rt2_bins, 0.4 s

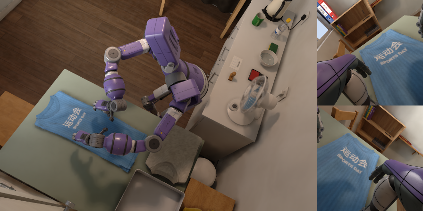R 511 65 902, 0 -1 -100, 72 -69 0, 75, tips 15 2 125, 21 91 125, 4 92 125, -13 92 122. L 649 208 903, 0 0 -100, -72 69 0, 74, tips 15 -2 125, 21 -91 126, 4 -92 125, -12 -92 122. Base. Camera 611 662 2426, -27 -32 -91, -93 33 16

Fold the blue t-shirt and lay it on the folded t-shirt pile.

0 128 128 122 128 128 128 56 128 128 128 128 128 128 128 128 128 128 128 128 128 128 122 128 128 128 57 128 128 128 128 128 128 128 128 128 128 128 128 128 128 128
